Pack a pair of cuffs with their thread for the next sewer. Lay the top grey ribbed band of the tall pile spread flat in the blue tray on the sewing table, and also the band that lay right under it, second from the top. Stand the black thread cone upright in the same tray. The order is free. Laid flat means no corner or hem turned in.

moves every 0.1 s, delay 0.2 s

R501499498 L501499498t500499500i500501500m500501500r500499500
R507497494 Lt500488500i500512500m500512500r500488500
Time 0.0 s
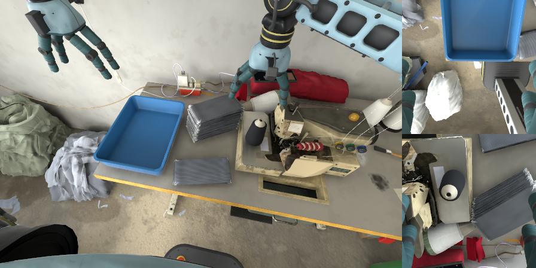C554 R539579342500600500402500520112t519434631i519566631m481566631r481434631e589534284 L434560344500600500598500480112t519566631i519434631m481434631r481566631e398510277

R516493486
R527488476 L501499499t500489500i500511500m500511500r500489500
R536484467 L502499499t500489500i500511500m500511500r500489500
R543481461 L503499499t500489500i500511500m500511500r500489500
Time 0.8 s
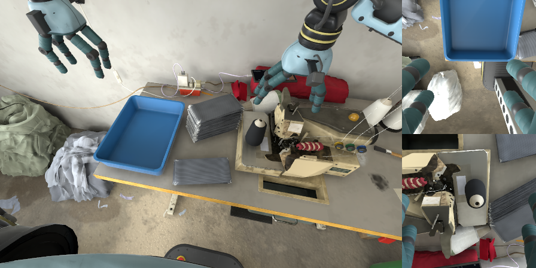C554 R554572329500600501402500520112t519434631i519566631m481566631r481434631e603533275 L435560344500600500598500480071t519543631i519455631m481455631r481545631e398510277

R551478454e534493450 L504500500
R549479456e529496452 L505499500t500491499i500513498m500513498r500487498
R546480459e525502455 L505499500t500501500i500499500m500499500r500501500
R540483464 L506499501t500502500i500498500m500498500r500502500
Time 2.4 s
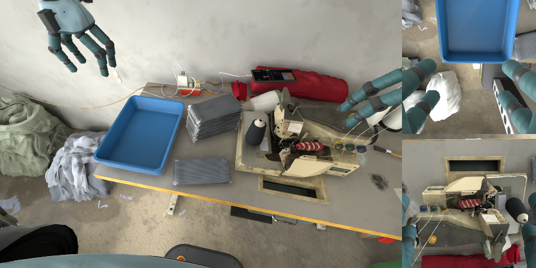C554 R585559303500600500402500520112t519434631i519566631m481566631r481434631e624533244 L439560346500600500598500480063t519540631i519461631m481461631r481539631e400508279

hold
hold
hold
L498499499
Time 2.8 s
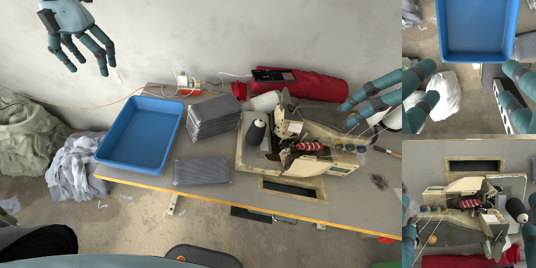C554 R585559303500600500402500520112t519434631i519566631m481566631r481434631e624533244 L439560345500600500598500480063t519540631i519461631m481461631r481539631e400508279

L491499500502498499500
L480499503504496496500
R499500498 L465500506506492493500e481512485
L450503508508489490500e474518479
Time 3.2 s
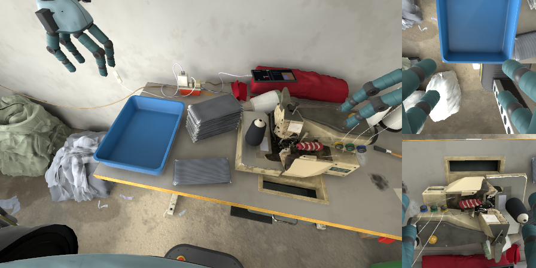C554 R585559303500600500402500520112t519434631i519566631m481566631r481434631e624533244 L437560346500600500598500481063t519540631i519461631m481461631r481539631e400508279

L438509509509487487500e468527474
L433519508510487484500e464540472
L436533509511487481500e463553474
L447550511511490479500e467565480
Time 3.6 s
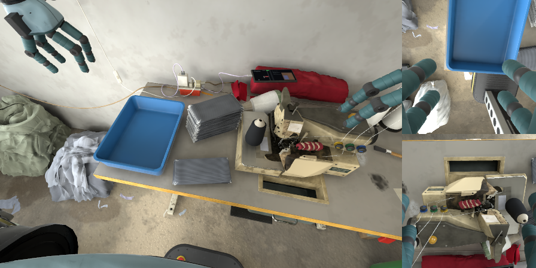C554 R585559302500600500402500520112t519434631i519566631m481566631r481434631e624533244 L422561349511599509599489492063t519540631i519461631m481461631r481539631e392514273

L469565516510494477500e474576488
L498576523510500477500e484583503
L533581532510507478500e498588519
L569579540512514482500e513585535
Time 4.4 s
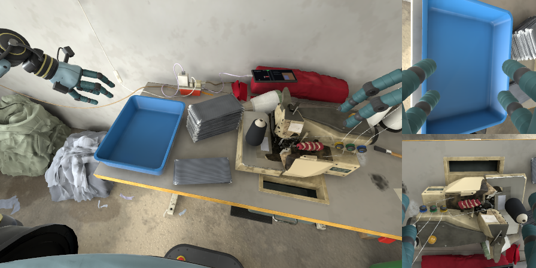C554 R585559303500600500402500520112t519434631i519566631m481566631r481434631e625533244 L427600366554580526584449481063t519540631i519461631m481461631r481539631e383559273

L659495520528538507500e566504566
L647484508529537509500e566490559
L629478500529534511500e563482549
L608477494528530512500e556475539
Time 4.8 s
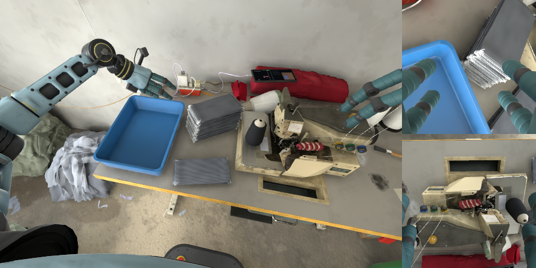C554 R585559302500600500402500520112t519434631i519566631m481566631r481434631e624533244 L475605376562575522569461439063t519540631i519460631m481460631r481539631e400569294

L586479492525525511500e548476529
L563483492520519509500e537479520
L541488493514513506500e525485512
L522493496
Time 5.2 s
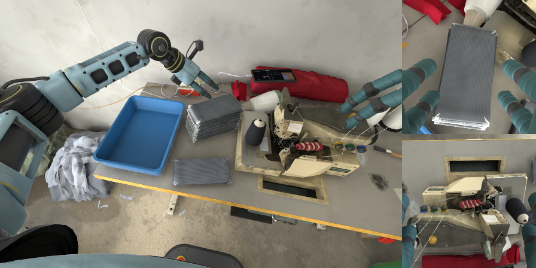C554 R585559302500600500402500520112t519434631i519566631m481566631r481434631e624533244 L508599375560577524548490413063t519540631i519460631m481460631r481539631e418563308

L509496497
hold
L500499499501501500500
hold
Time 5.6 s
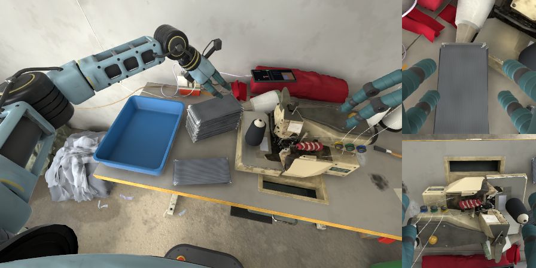C554 R585559302500600500402500520112t519434631i519566631m481566631r481434631e624533244 L516597374559577526540500409063t519540631i519460631m481460631r481539631e424559311

hold
L502517503t500497500i500503500m500503500r500497500
L505533508t500488500i500512500m500512500r500488500
L507548511500499500500
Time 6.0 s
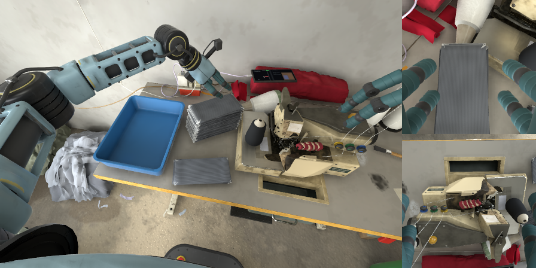C554 R585559302500600500402500520112t519434631i519566631m481566631r481434631e624533244 L517597374559577526540500408063t519540631i519461631m481461631r481539631e424559311

L507551512t500489500i500512500m500512500r500488500
L506546509t500492498i500512497m500512497r500488497
L503538505t500497500i500504500m500504500r500496500
L501525501t500491498i500514496m500514496r500486496
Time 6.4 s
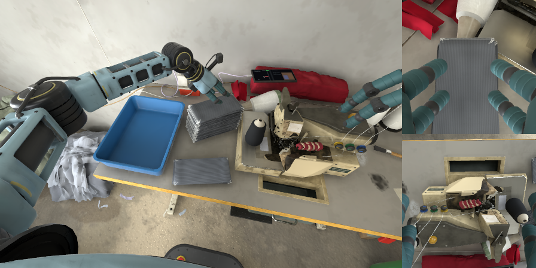C554 R585559302500600500402500520112t519434631i519566631m481566631r481434631e624533244 L519610377559577526540500408038t519527631i519472632m481472632r481527632e429564312

Lt500501501i500498501m500498501r500502501
R499499499
Lt500504501
hold
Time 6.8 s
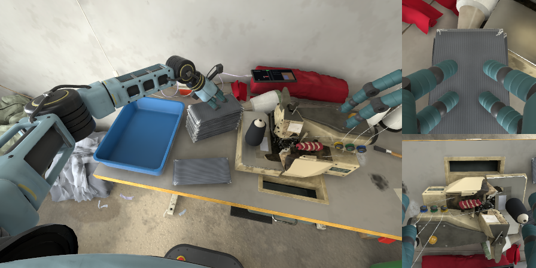C554 R585559302500600500402500520112t519434631i519566631m481566631r481434631e624533244 L520619378559577526540500409026t519522630i519480630m481480630r481520630e432568311

hold
hold
L499501499
L499503500
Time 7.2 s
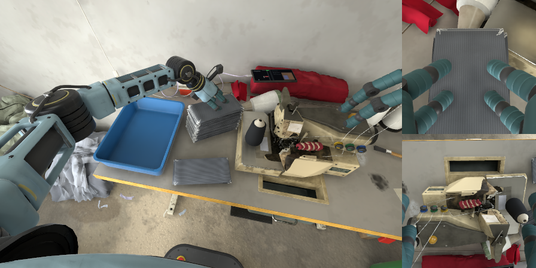C554 R585559302500600500402500520112t519434631i519566631m481566631r481434631e624533244 L520619378559577526541500409033t519525631i519475631m481475631r481525631e432568311

L499506500
L499507499
L499507499
L499507499
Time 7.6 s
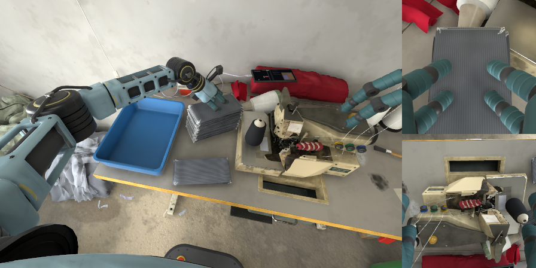C554 R585559302500600500402500520112t519434631i519566631m481566631r481434631e624533244 L520620379559577526540500409034t519525631i519475631m481475631r481525631e432569311

L499508499
L499499499
hold
hold
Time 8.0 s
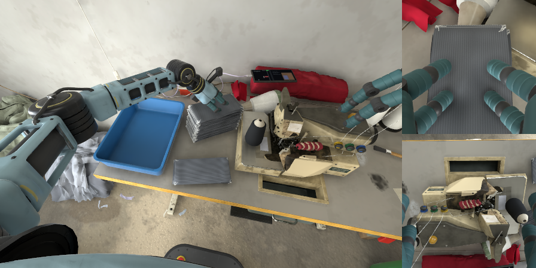C554 R585559302500600500402500520112t519434631i519566631m481566631r481434631e624533244 L520621379559577526541500409034t519525631i519475631m481475631r481524631e433570312

hold
hold
hold
Lt500495500i500505500m500505500r500495500
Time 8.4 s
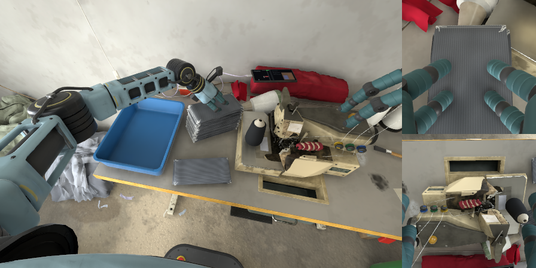C554 R585559302500600500402500520112t519434631i519566631m481566631r481434631e624533244 L520621379559577526541500409034t519525631i519475631m481475631r481525631e432569311

hold
Lt500495500i500505500m500505500r500495500
Lt500495500i500505500m500505500r500495500
Lt500495500i500505500m500505500r500495500
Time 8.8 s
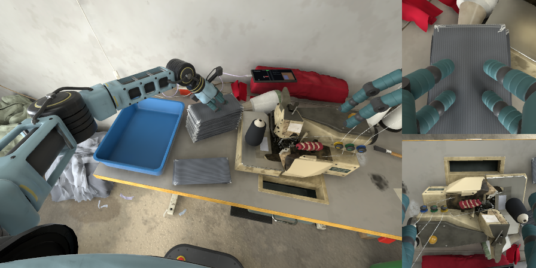C554 R585559302500600500402500520112t519434631i519566631m481566631r481434631e624533244 L519621379559577526541500409026t519521631i519479631m481478631r481521631e432569311

Lt500495500i500505500m500505500r500495500
Lt500495500i500505500m500505500r500495500
Lt500495500i500505500m500505500r500495500
Lt500495500i500505500m500505500r500495500
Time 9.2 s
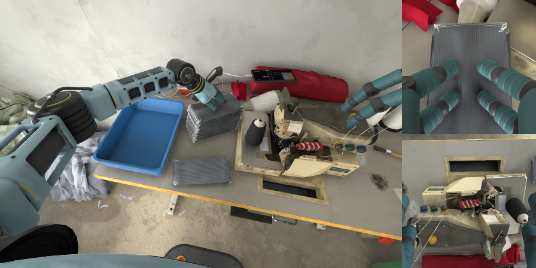C554 R585559302500600500402500520112t519434631i519566631m481566631r481434631e624533244 L519621379559577526541500409015t519515631i519484631m481483631r481516631e432569311

Lt500495500i500505500m500505500r500495500
Lt500495500i500505500m500506500r500495500
Lt500495500i500505500m500506500r500494500
L500498499t500495500i500505500m500506500r500494500
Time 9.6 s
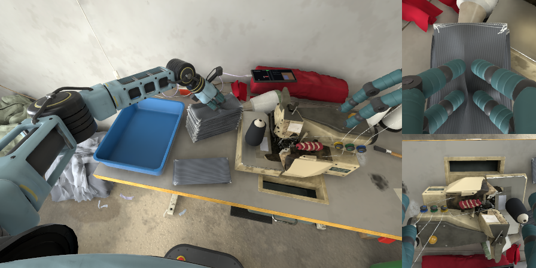C554 R585559302500600500402500520112t519434631i519566631m481566631r481434631e624533244 L519621379559577526541500409002t519508631i519490631m481489632r481511631e432569311

L500493499t500495500i500505500m500507500r500494500
L500488499t500494500i500506500m500508499r500493500
L499481499i500507499m500509498r500492499
L499478499t500494497i500508496m500510496r500491496
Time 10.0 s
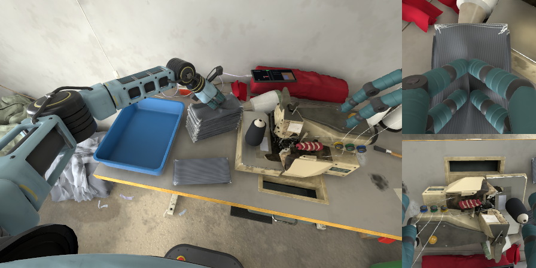C554 R585559302500600500402500520112t519434631i519566631m481566631r481434631e624533244 L520619379559577526541500409000t519505632i519492633m481491633r481509633e432569311

L499478499t500485492i500522488m500524488r500478488
L499482499t500476485i500536476m500538475r500464476
Lt500469478i500544463m500546461r500455462
Lt500470478m500546461
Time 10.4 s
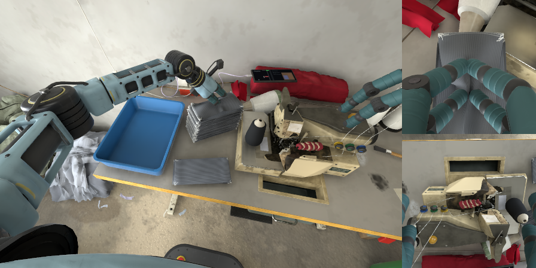C554 R585559302500600500402500520112t519434631i519566631m481566631r481434631e624533244 L519613379559577526541500409000t519503632i519493633m481492633r481508633e431566312

Lt500470478i500544463
hold
hold
hold
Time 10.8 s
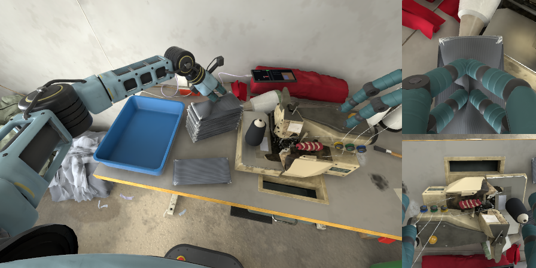C554 R585559302500600500402500520112t519434631i519566631m481566631r481434631e624533244 L520612379559577526541500409000t519502631i519493633m481492633r481507633e431565312

hold
hold
hold
hold
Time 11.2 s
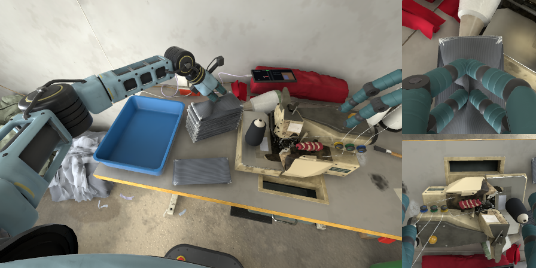C554 R585559302500600500402500520112t519434631i519566631m481566631r481434631e624533244 L520612379559577526541500409000t519502631i519493633m481492633r481507633e431565312

hold
hold
L499486499
L499473499
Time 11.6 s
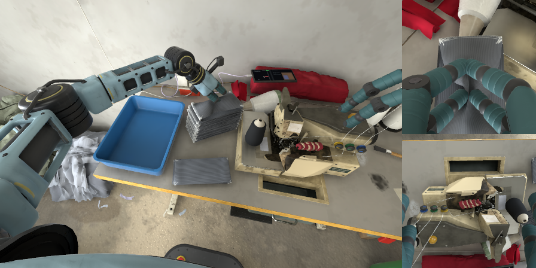C554 R585559302500600500402500520112t519434631i519566631m481566631r481434631e624533244 L520612379559577526541500409000t519502631i519493633m481492633r481507633e431565312

L499456499
L498444498
L495435498500499499500
L489430498500497500500
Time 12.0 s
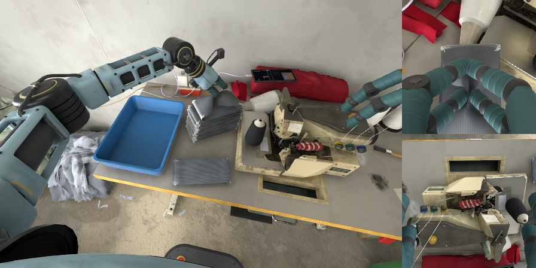C554 R585559302500600500402500520112t519434631i519566631m481566631r481434631e624533244 L520604379559577526541500409000t519502631i519493633m481492633r481507633e430563312

L477431497500493500500
L465437496500489500500
L449456495500483500500
L436476494500479499500
